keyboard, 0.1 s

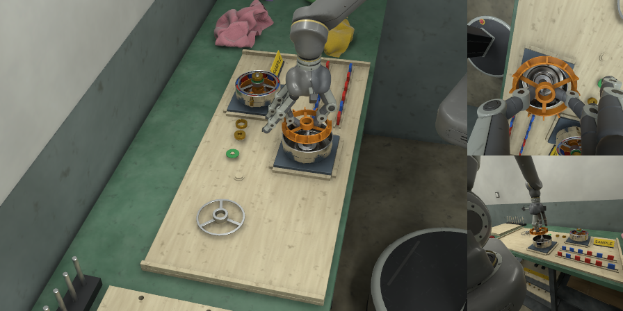R 137 1018 1254, 0 100 -1, -100 0 1, 30, tips 0 -28 175, 30 107 171, 0 25 178, -30 98 175. Camera 1174, -4 67 74, 100 6 0

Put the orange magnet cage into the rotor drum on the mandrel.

> d1 f3 w7 x15
